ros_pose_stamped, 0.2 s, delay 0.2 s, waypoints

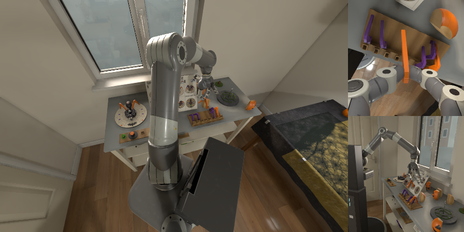R 58 -581 216, -16 -1 -99, -44 -90 8, 1, tips 0 -13 175, 30 99 175, 0 11 177, -30 103 173. Base. Head -63 53. Camera -26 90 829, 27 -54 -80, -89 -45 0
pose: {position: {x: 0.0577, y: -0.5812, z: 0.2155}, orientation: {x: 0.971, y: -0.226, z: -0.077, w: 0.022}}
gripper: {position: 0.0010}
thumb: {thumb_x: 0.0000, thumb_y: -0.0131, thumb_z: 0.1749}
index: {index_x: 0.0303, index_y: 0.0994, index_z: 0.1748}
middle: {middle_x: 0.0000, middle_y: 0.0112, middle_z: 0.1774}
ring: {ring_x: -0.0303, ring_y: 0.1033, ring_z: 0.1732}
base: {forward: 0.0000, left: 0.0000, turn_left: 0.000}
head: {pan: -1.102, tilt: 0.924}

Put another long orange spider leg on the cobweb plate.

pose: {position: {x: 0.1653, y: -0.5124, z: 0.2281}, orientation: {x: 0.997, y: -0.006, z: -0.067, w: 0.034}}
gripper: {position: 0.0000}
thumb: {thumb_x: 0.0000, thumb_y: 0.0091, thumb_z: 0.1631}
index: {index_x: 0.0303, index_y: 0.0991, index_z: 0.1750}
middle: {middle_x: 0.0000, middle_y: -0.0240, middle_z: 0.1566}
ring: {ring_x: -0.0303, ring_y: 0.1089, ring_z: 0.1691}
base: {forward: 0.0006, left: 0.0000, turn_left: 0.001}
head: {pan: -1.101, tilt: 0.924}
